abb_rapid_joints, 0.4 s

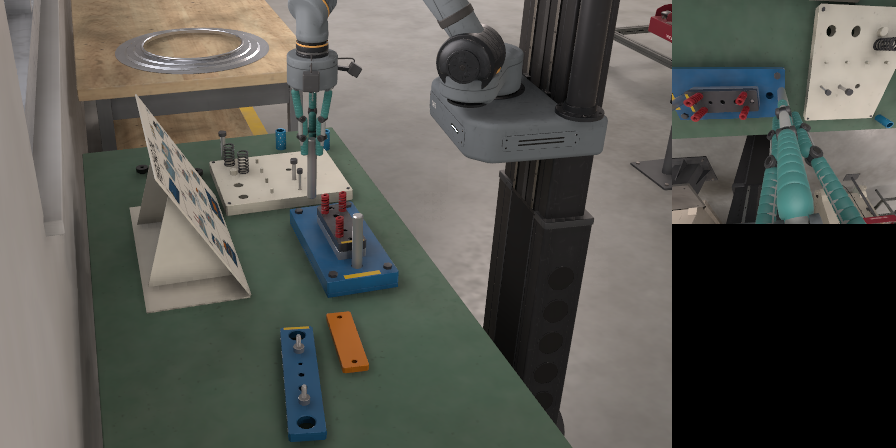R joints -56 91 26 121 -9 37 -93, 407 -50 179, 1 0 -100, 74 -67 1, 19. Torso joints 852. Base. Camera 685 1518 879, -18 -86 -48, -98 20 1
MoveAbsJ [-56.2,91.1,26.2,121.1,-9.2,37.4,-92.6], vmax, fine, tool0;
g_MoveTo 18.9;
Set_torso [851.7];
Set_base [0.0,0.0,0.0];

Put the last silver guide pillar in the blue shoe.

MoveAbsJ [-62.7,95.5,27.4,125.9,-7.5,31.1,-90.8], vmax, fine, tool0;
g_MoveTo 12.5;
Set_torso [853.8];
